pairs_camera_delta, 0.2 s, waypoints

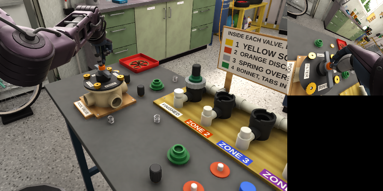R -154 -120 778, 5 84 54, 4 -54 84, 1, tips 13 33 104, 20 46 105, 5 47 105, -9 34 55, -18 33 50. Base. Camera 471, -5 -85 -53

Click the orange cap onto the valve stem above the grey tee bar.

position x=+1 y=-8 z=-5 rotation rx=-0.3 ry=-0.1 rz=+0.2 grip=+5 thumb thumb_x=-1 thumb_y=-7 thumb_z=+2 index index_x=+0 index_y=+3 index_z=+0 middle middle_x=+0 middle_y=+4 middle_z=+2 ring ring_x=+0 ring_y=+0 ring_z=+0 little little_x=+0 little_y=+0 little_z=+0 | base forward=+0 left=+0 turn_left=+0.0
